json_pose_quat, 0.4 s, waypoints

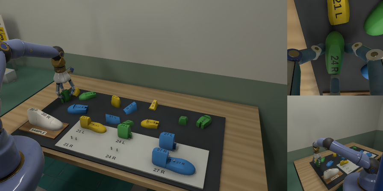R 630 162 51, 1 0 -100, -53 -85 0, 38, tips 0 -26 146, 23 13 147, -25 14 146. Base. Camera -279 -655 731, 80 29 -52, 34 -94 0
{"arm": {"position": [0.630, 0.162, 0.051], "rotation": [0.001, -0.961, 0.276, -0.003], "gripper": 0.038, "thumb": [0.000, -0.026, 0.146], "index": [0.023, 0.013, 0.147], "middle": [-0.025, 0.014, 0.146]}, "base": [0.000, 0.000, 0.000]}

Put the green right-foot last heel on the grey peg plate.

{"arm": {"position": [0.630, 0.162, 0.065], "gripper": 0.023, "thumb": [0.000, -0.020, 0.144], "index": [0.015, 0.009, 0.143], "middle": [-0.016, 0.010, 0.144]}}
